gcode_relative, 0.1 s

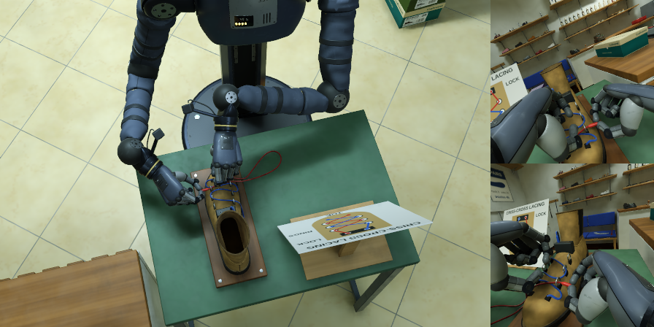R 491 -192 66, 10 80 -59, 96 9 28, 0, tips 17 37 106, 19 53 109, 7 45 63, -10 43 56, -22 42 51. L 478 -155 106, 42 -26 -87, -91 -6 -42, 6, tips 18 -32 107, 18 -62 108, 7 -44 74, -10 -40 66, -21 -39 59. Base. Camera 1085 -153 1589, -40 5 -92, 14 99 -1

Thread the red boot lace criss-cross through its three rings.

T1 G91 G1 X1.0 Y-8.9 Z3.3 A-3.5 B-0.5 C-0.1 S0.0
T1 M100 (middle) 0.0 0.0 1.1
T2 G91 G1 X-0.4 Y-0.6 Z7.8 A-1.1 B0.6 C-0.2 S5.3
